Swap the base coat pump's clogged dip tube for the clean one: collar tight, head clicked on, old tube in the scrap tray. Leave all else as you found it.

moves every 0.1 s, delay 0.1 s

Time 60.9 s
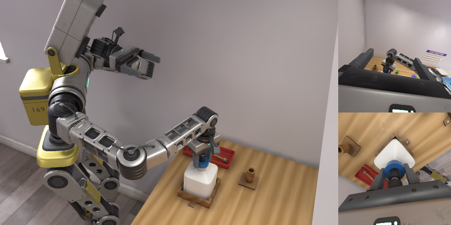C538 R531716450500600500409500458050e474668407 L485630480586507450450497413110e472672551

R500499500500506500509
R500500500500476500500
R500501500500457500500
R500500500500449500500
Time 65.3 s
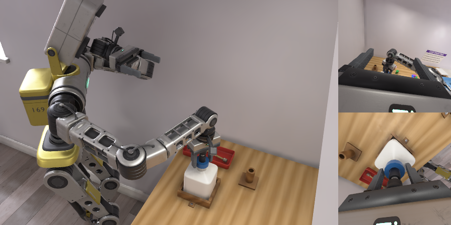C538 R531715450500600500421500439059e474667407 L485630480586507450450497413110e472672550

R500500500500446500500
R500500500500445500500
R500500500500445500500
R500501500500446500500
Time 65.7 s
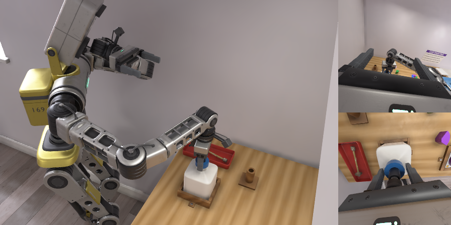C538 R531715450500600500491500400059e474667407 L485630480586507450450497413110e472672550

R500501500500452500500
R500500500500461500500
R500499500500478500500
R500500500500493500500
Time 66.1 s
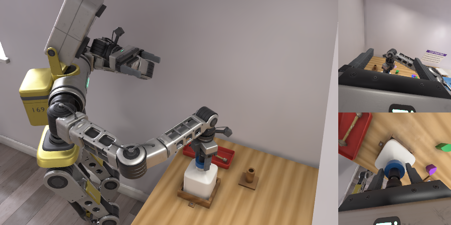C538 R531715450500600500545500411059e474667407 L485630480586507450450497413110e472672550

hold
hold
R500500500500516500483
R500500500500533500500
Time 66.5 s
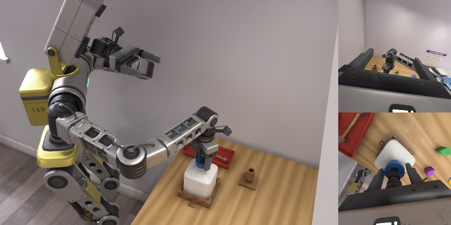C538 R531715450500600500538500407049e474667407 L485630480586507450450497413110e472672550

R500500500500545500500e500499500
R500500500500551500500
R500500500500554500500
R500500500500555500504
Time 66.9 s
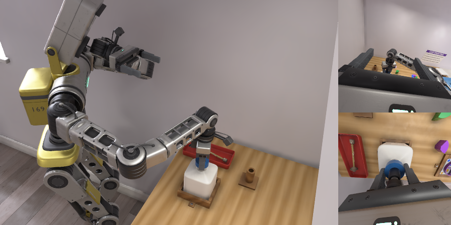C538 R531715450500600500475500403049e474667407 L484630480586507450450497413110e472672551

R500500500500555500500
R500499500500554500500
R500499500500548500500
R500499500500536500510
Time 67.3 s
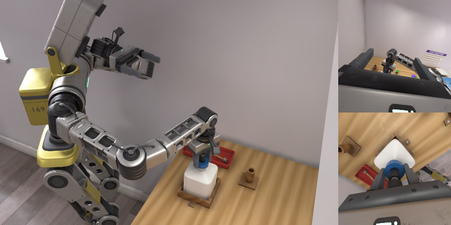C538 R531716450500600500413500451049e474668407 L485630480586507450450497413110e472672551

R500499500500506500500
R500500500500476500500
R500500500500457500500
R500500500500449500500
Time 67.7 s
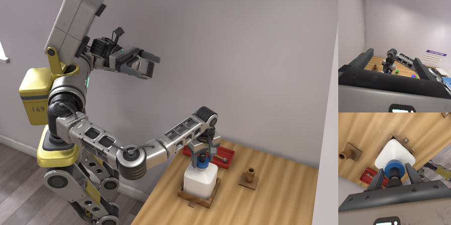C538 R531715450500600500421500439059e474668407 L485630480586507450450497413110e472672551

R500500500500446500500e501495500
R500501500500445500500
R500500500500445500500
R500500500500447500500
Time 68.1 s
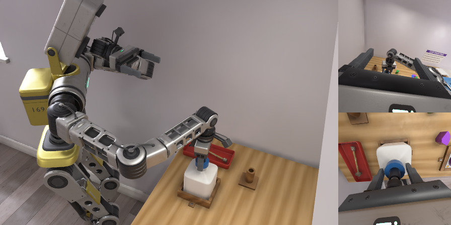C538 R531715450500600500491500400059e474667407 L485630480586507450450497413110e472672551

R500500500500452500500
R500500500500464500483
R500500500500494500500
R500500500500524500500
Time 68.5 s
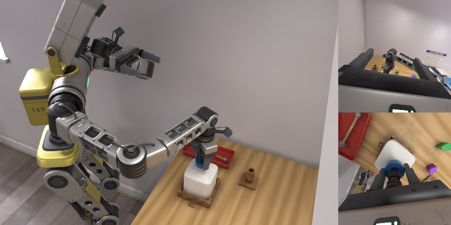C538 R531715450500600500539500408049e474666407 L485630480586507450450497413110e472672551

R500500500500542500500
R500500500500551500500
R500500500500555500500
R500500500500555500500
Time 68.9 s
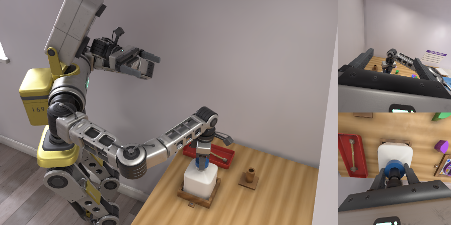C538 R531715450500600500465500406049e474667407 L485630480586507450450497413110e472672551

R500500500500555500500
R500500500500554500500
R500499500500547500500e500499500
R500499501500536500510
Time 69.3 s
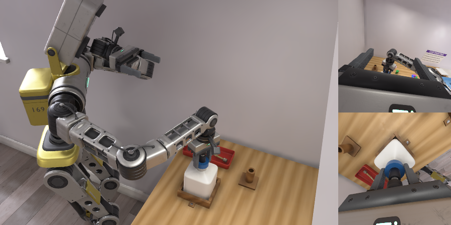C538 R531716450500600500409500458049e474668407 L485630480586507450450497413110e472672551

R500499501500507500500
R500500500499476500500
R500500499499457500500
R500500500500449500500
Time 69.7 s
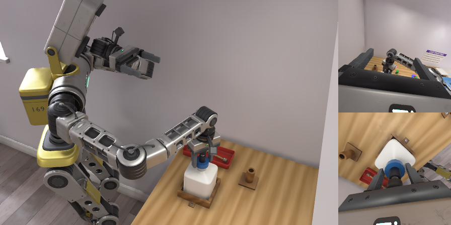C538 R531715450500600500421500439059e474667407 L485630480586507450450497413110e472672551

R500500500500446500500
R500500500500445500500
R500500500500445500500
R500500500500447500500
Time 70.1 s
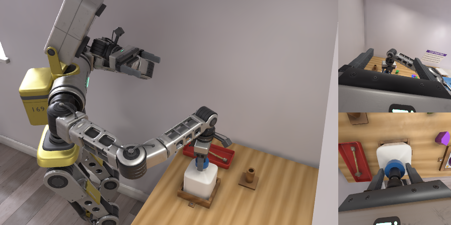C538 R531715450500600500481500402059e474667407 L485630480586507450450497413110e472672551

R500500500500452500500
R500500500500464500483
R500500500500494500500
R500500500500524500500
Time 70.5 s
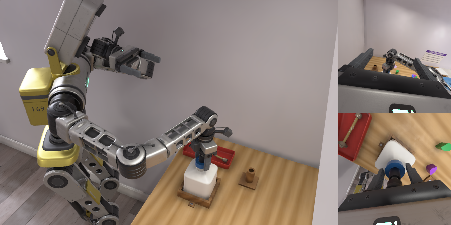C538 R531715450500600500539500408049e474667407 L485630480586507450450497413110e472672551

R500500500500542500500
R500500500500551500500e500499500
R500500500500554500500
R500500500500555500504
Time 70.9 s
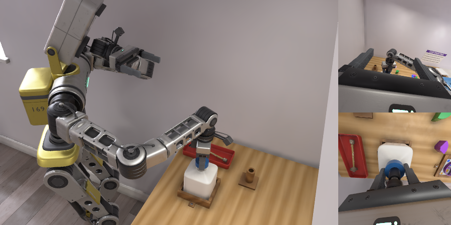C538 R531715450500600500476500403049e474667407 L485630480586507450450497413110e472672551

R500500500500555500500
R500499500500554500500
R500499501500548500500
R500499501500536500510
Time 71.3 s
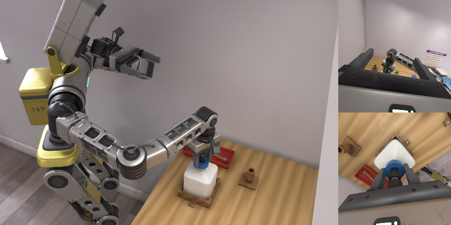C538 R531716450500600500409500458049e474668407 L485630480586507450450497413110e472672551

R500499501500507500500
R500501499500477500500
R500501499500457500500
R500500500500448500500
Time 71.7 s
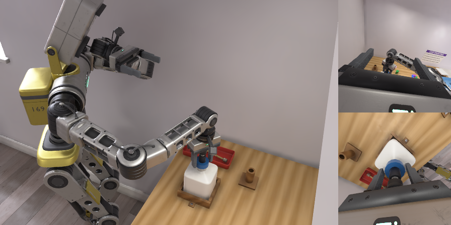C538 R531715450500600500421500439059e474668407 L485630480586507450450497413110e472672551

R500499500500446500500
R500500500500445500500
R500500500500445500500
R500500500500446500500
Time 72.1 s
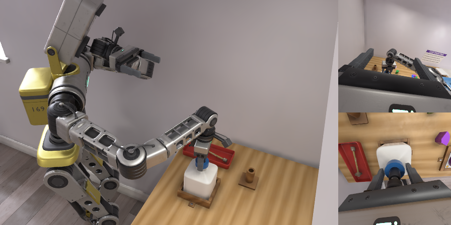C538 R531715450500600500481500402059e474667407 L485630480586507450450497413110e472672551

R500500500500452500500
R500500500500464500483
R500500500500494500500e500495499
R500500500500524500500
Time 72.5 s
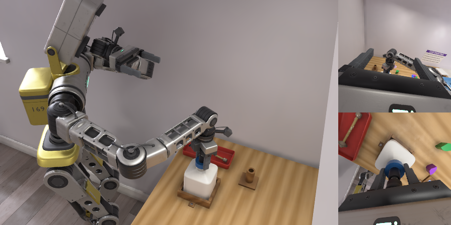C538 R531715450500600500536500407049e474666407 L485630480586507450450497413110e472672551

R500500500500543500500
R500500500500551500500
R500500500500554500504
R500500500500555500500
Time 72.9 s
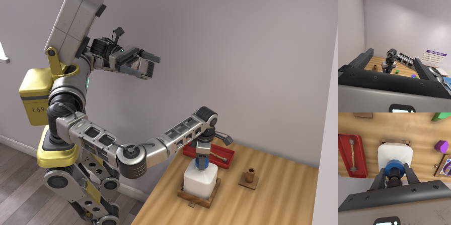C538 R531715450500600500466500406049e474667407 L485630480586507450450497413110e472672550

R500500500500555500500
R500500500500554500500
R500499500500548500500
R500499501500536500510
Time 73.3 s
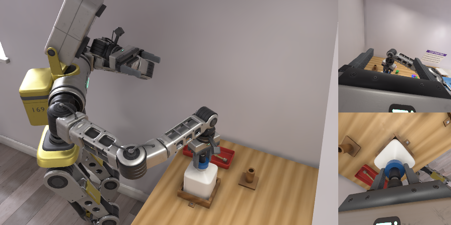C538 R531716450500600500413500451049e474667407 L485630480586507450450497413110e472672550

R501499501500508500500
R500501500500478500500
R500500499500458500500
R500500500500449500500
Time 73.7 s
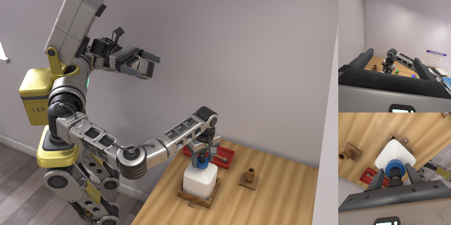C538 R531715450500600500421500439059e474667407 L485630480586507450450497413110e472672551

R500500501500446500500
R500500500500445500500
R500500500500445500500
R500500500500446500500
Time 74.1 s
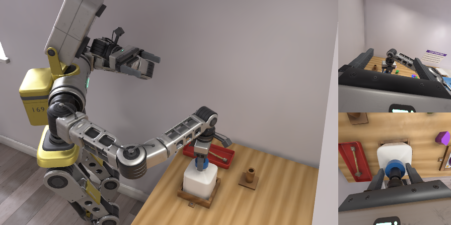C538 R531715450500600500491500400059e474667407 L485630480586507450450497413110e472672551

R500500500500452500500
R500500500500462500500
R500500499500478500500
hold
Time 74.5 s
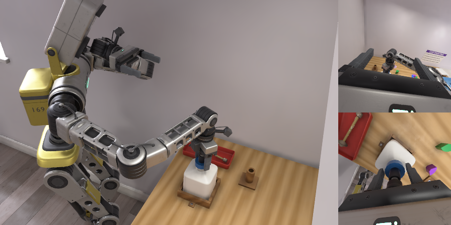C538 R531715450500600500545500411059e474667407 L485630480586507450450497413110e472672551

R500500500500499500500
hold
R500500500500503500483
R500500500500516500500
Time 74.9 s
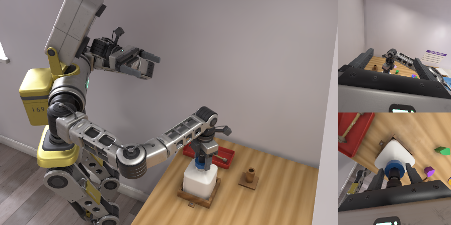C538 R531715450500600500545500411057e474667407 L485630480586507450450497413110e472672551

R500500500500531500500
R500500500500545500500e500499500
R500500500500491500500
hold
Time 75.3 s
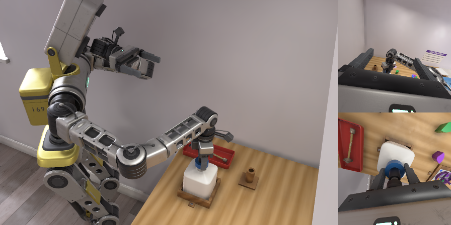C538 R531715450500600500509500400050e474667407 L485630480586507450450497413110e472672551

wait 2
R500500500500499500500
R500500500500501500500
R499500500500506500500
R499500500500512500500
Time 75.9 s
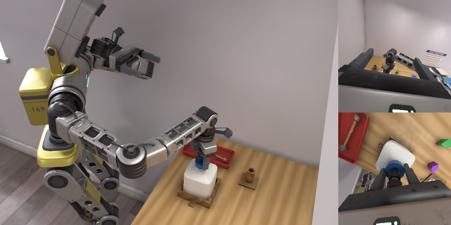C538 R531715450500600500533500405050e474666407 L485630480586507450450497413110e472672551

R499500500500514500500
R499500500500514501500
R500500500500514501500
R500500500500512500500
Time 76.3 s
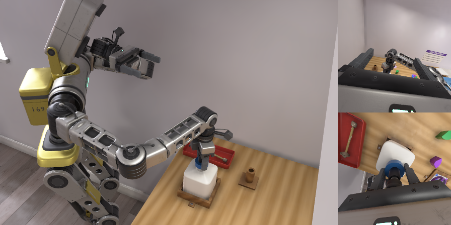C538 R531715450500600500518500402050e474667406 L485630480586507450450497413110e472672551

R500500500500509500500
R500500500500506500500
R500500500500505500500
R500500500500505500500
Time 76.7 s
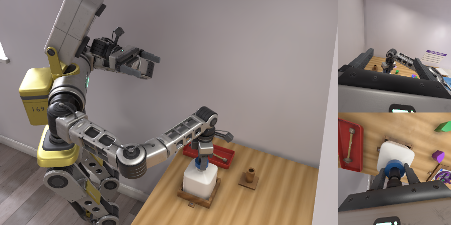C538 R531715450500600500507500400050e474667407 L485630480586507450450497413110e472672551

R500500500500505500500
R500500500500505500500
R500500500500507500500
R500500500500509500500
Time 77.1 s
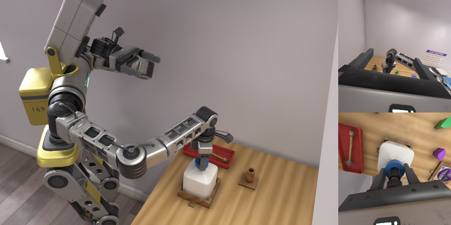C538 R531715450500600500501500400050e474667407 L485630480586507450450497413110e472672551

R500500500500510500500
R500500500500510500500
hold
hold
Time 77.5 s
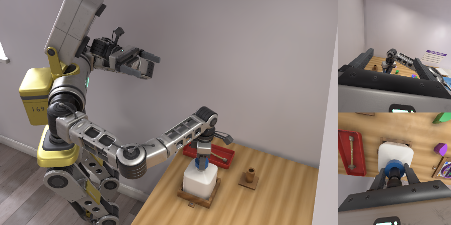C538 R531715450500600500490500400050e474667407 L485630480586507450450497413110e472672551

R500500501500503500517
hold
hold
R500500500
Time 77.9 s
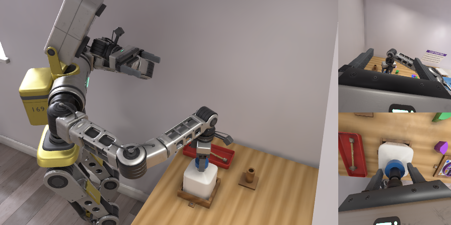C538 R531715450500600500487500401066e474667407 L485630480586507450450497413110e472672551

hold
R500492500
R500481500
R500467500500500500503
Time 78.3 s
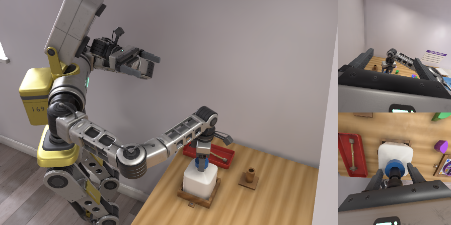C538 R531713450500600500486500401066e474665407 L485630480586507450450497413110e472672551

R500457500500500500505
R497456500500499496500
R492461499499498492503
R488471499499497488500
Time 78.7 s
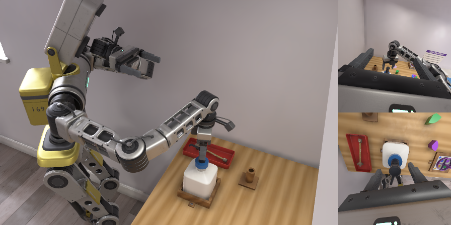C538 R531697450502600500487500401071e475660407 L485630480586507450450497413110e472672551

R486481500499496485500
R485486500499496484500
R484486500499496484505
R484486500499495484500
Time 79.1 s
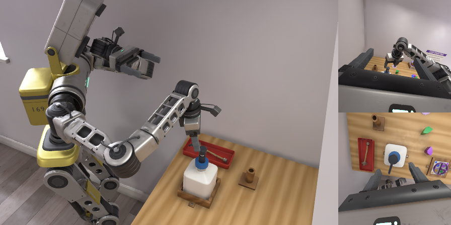C538 R525687450524597499492501400074e468657398 L485630480586507450450497413110e472672551

R485487500499495485500
R488490500499497488500
R492493500499498492500
R496496500500499496500
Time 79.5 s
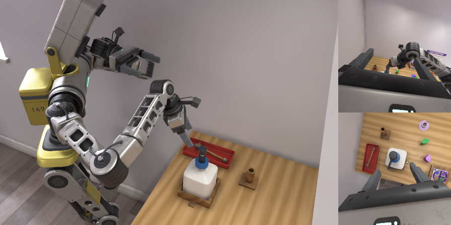C538 R518682450545589500499501400079e460657391 L484630480586507450450497413110e472672551

hold
R500500500500500500500
hold
R500501500500500500477
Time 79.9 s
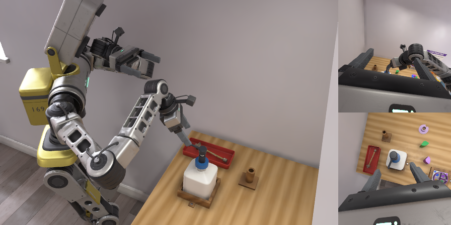C538 R517681450549587500500500400079e459657390 L485630480586507450450497413110e472672551

R506503500500499499500
R515506500499499498460
R525510500499499496460
R532513501500499494473
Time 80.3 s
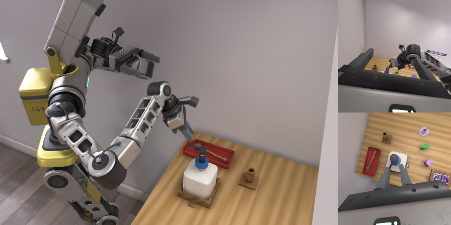C538 R524683450551586500501500400016e460659391 L485630480586507450450497413110e472672551

R529515501500499495500
R520516500500499497500
R511516500500499498500
R504516500
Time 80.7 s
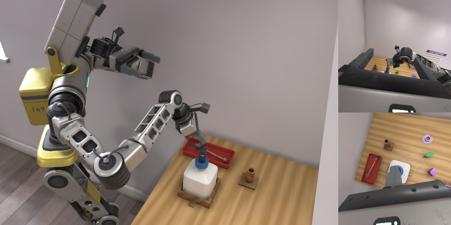C538 R533690450556583501503500400000e462662392 L485630480586507450450497413110e472672551

R500511500
hold
R500500500
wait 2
R500501500
R500504500
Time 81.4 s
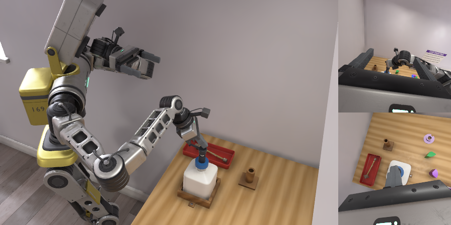C538 R533693450556583501503500400000e462663392 L485630480586507450450497413110e472672551

R500506500
R500506500
R500506500
R500508500
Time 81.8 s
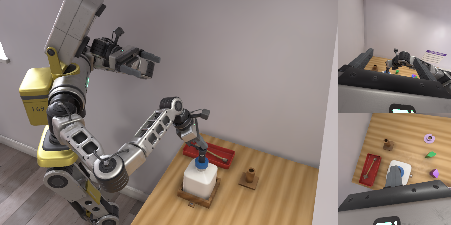C538 R533694450556583501503500400000e461664392 L484630480586507450450497413110e472672551

R500510500
R500513500
R500515500
R499517500
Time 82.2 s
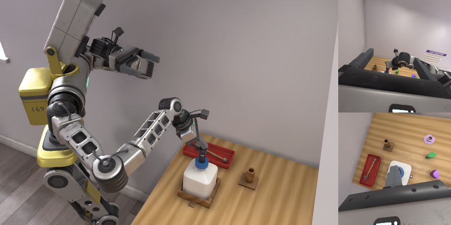C538 R533694450558581501502500400000e461664392 L484630480586507450450497413110e472672551

R498518500
hold
hold
hold
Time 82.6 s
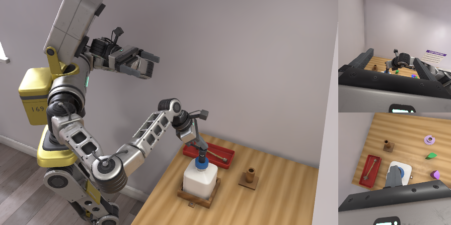C538 R533695450559581501502500400000e461664391 L484630480586507450450497413110e472672551

hold
R499518500
R499520500
R499522500
R499524500
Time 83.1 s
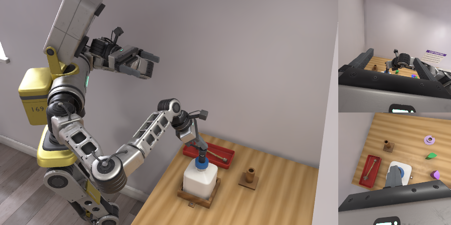C538 R533695450559580501502500400000e461664391 L484630480586507450450497413110e472672551

R499526500
R499528500
hold
hold
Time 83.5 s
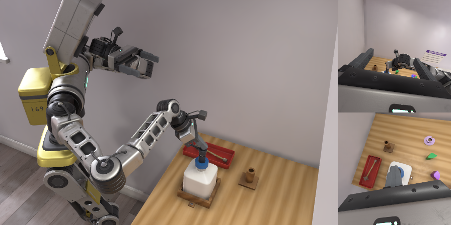C538 R533695450561580501502500400000e460665391 L483629480586507450450497413110e472672551

R500530500
R500532500
hold
R500531500
R500525500
R500517500
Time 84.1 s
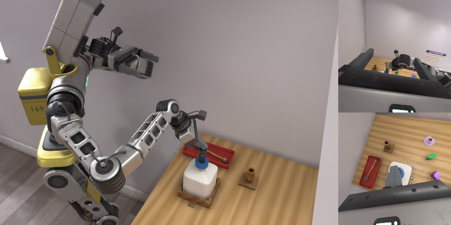C538 R533695450561579501502500400000e460665391 L483629480586507450450497413110e472672551

R500509500
R500501500e503495502
R500494500e502493501
R499489500
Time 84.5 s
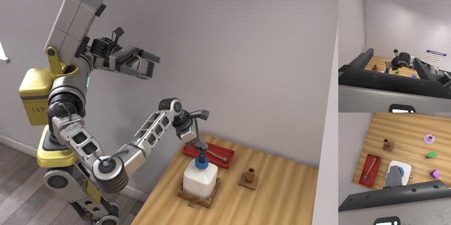C538 R533695450557582501502500400000e461664392 L485630480586507450450497413110e472672551

R499492501
hold
hold
hold
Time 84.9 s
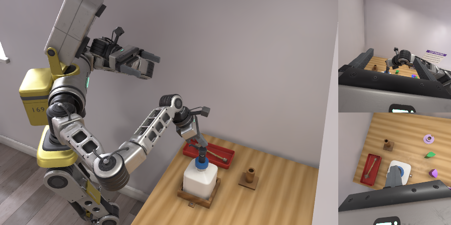C538 R533692450556583501503500400000e462662392 L485630480586507450450497413110e472672550

R499491500500500500517
R497482500500500500540
R488477500500500500536
R477475500500500500530
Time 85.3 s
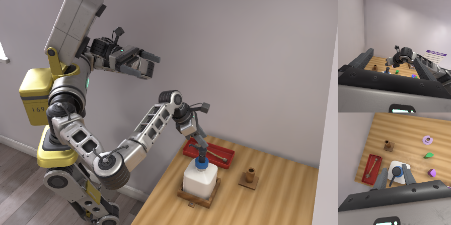C538 R531685450556583501503500400045e462660392 L485630480586507450450497413110e472672550

R472476499
R474479499500500500510
R480485500
R487491500
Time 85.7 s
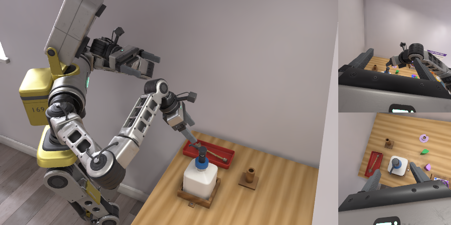C538 R521676450556583501503500400080e459657390 L484630480586507450450497413110e472672550

R493496500
R498499500
hold
hold
